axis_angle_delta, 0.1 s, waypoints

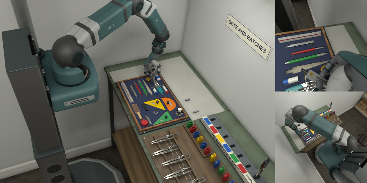R 518 188 880, 12 -61 -79, -62 57 -54, 4, tips 18 33 106, 18 59 108, 7 45 63. Base. Camera -33 -840 1893, 29 66 -70, 93 -38 3

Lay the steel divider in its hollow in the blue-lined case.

position: -2.7 -2.1 -0.2; rotation: 0.17 0.55 0.81 29.7; gripper: 0.0; thumb: 0.0 0.5 -0.3; index: 0.1 -0.7 -0.4; middle: 0.0 0.0 0.1
base: 0.0 0.0 0.0
